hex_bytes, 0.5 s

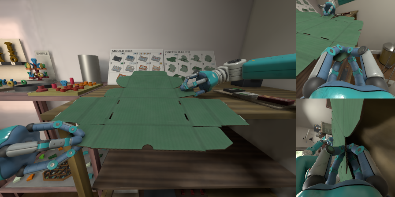R 139 81 383, -94 34 -9, 34 84 -42, 0, tips 0 -7 122, 7 0 123, 0 7 122, -8 0 123. L -142 139 165, 95 5 32, 29 -58 -76, 0, tips 0 8 121, 8 0 123, 0 -6 122, -6 0 122. Base. Head 0 17. Camera 125, 0 30 96, 100 0 0

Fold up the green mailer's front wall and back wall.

7C48188088CF85947BFFF8008008008008008008008008008008008008F18A37F587E6933C6FFF80080280E8008008008008008007FE80080E800800800800800
